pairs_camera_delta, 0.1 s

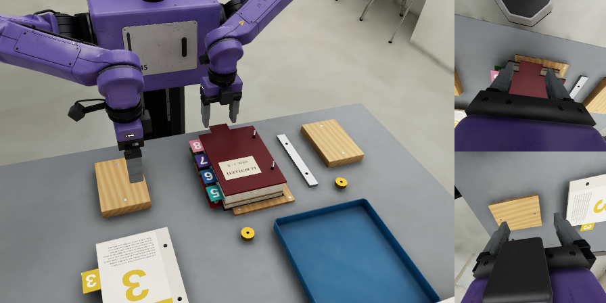R -202 17 832, -6 73 68, 32 66 -68, 94. L -21 -86 1033, -6 73 68, 94 -18 29, 65. Base. Camera 726, 6 -73 -68

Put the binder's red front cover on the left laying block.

R: position x=+0 y=+0 z=+0 | L: position x=+0 y=+14 z=+13 rotation rx=+0.0 ry=+0.1 rz=-0.1 | base forward=+0 left=+0 turn_left=+0.0
